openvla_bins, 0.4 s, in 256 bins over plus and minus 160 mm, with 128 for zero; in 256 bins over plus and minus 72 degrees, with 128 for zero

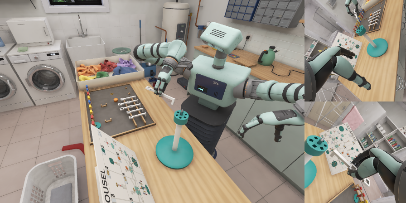R 36 -37 620, -21 87 44, -49 29 -82, 13, tips 13 26 104, 18 52 105, 3 52 105. L 323 105 436, -2 81 59, 97 15 -17, 81, tips 13 10 103, 18 -89 104, 3 -90 105. Base. Camera 647, 2 -80 -60

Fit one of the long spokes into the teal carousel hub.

156 143 126 119 151 149 0 128 128 128 128 128 128 128 128 128 129 129 128 128 128 128 255 128 128 128 128 128 128 128 128 128 128 128 128
